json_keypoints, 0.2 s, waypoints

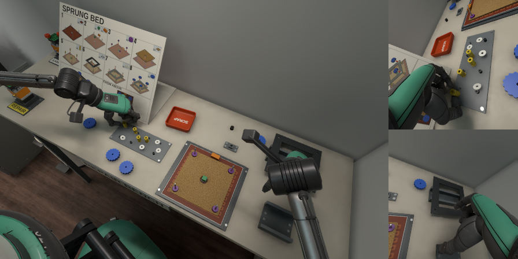R 561 -267 106, 0 1 -100, 98 -19 0, 59, tips 15 -3 124, 15 97 125, 6 43 74, -10 40 66, -21 39 60. L 431 223 11, 0 0 -100, -81 59 0, 12, tips 17 -28 107, 18 -66 108, 6 -43 74, -9 -40 66, -21 -39 60. Base. Camera 257 -211 603, 45 34 -83, 65 -76 4
{"right": {"points": [561.9, -267.9, 225.8, 522.9, -259.4, 106.0, 600.0, -274.7, 105.6], "thumb": [14.8, -3.3, 124.5], "index": [15.2, 97.1, 125.2], "middle": [6.4, 43.5, 74.1], "ring": [-9.8, 40.4, 66.1], "little": [-21.5, 39.2, 59.6]}, "left": {"points": [430.9, 223.0, 131.5, 417.6, 232.5, 11.5, 443.4, 213.6, 11.4], "thumb": [17.2, -27.9, 106.9], "index": [17.8, -66.3, 107.9], "middle": [6.0, -43.4, 73.9], "ring": [-9.5, -39.7, 65.6], "little": [-21.4, -39.1, 59.8]}, "base": [0.0, 0.0, 0.000]}

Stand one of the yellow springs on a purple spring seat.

{"right": {"points": [562.0, -267.8, 225.7, 523.1, -259.3, 105.9, 600.1, -274.6, 105.5], "thumb": [14.9, -2.7, 124.5], "index": [14.5, 97.8, 125.3], "middle": [6.4, 43.5, 74.2], "ring": [-9.8, 40.4, 66.2], "little": [-21.3, 39.6, 59.0]}, "left": {"points": [430.6, 222.9, 131.6, 419.9, 230.5, 11.6, 440.5, 215.5, 11.5], "thumb": [17.2, -32.9, 106.9], "index": [17.8, -61.3, 107.9], "middle": [6.0, -43.5, 74.1], "little": [-21.0, -39.1, 59.1]}, "base": [0.0, -0.1, 0.000]}
